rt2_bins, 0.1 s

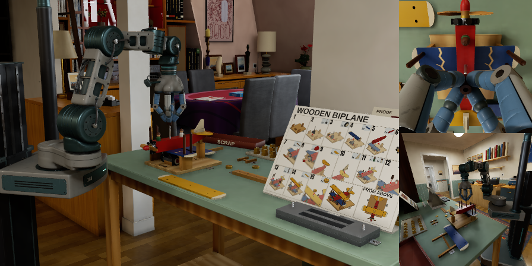R 375 251 192, 1 0 -100, -16 99 0, 11, tips 0 -15 157, 15 0 157, 0 15 157, -15 0 157. Base. Camera 850 -1364 470, -21 96 -20, 98 22 0

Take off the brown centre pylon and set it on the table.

0 127 130 138 128 128 128 255 128 128 128 128 128 128 128 128 128 128 128 128 128 128 128
